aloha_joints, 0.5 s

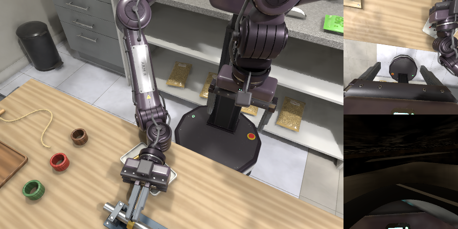R joints 63 11 -121 48 43 -34 -88, 753 -46 66, 98 19 0, -19 98 0, 5. L joints 110 24 -108 97 -79 17 161, 484 86 174, 0 0 -100, 0 -100 0, 110. Torso joints 760. Camera 869 102 610, -58 -27 -77, -42 91 0
[1.925, 0.426, -1.881, 1.690, -1.374, 0.297, 2.814, 1.00, 1.108, 0.197, -2.119, 0.846, 0.747, -0.602, -1.532, 0.05, 0.760]

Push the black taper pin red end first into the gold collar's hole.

[1.922, 0.418, -1.886, 1.669, -1.373, 0.302, 2.801, 1.00, 1.084, 0.177, -2.114, 0.797, 0.714, -0.580, -1.510, 0.00, 0.759]
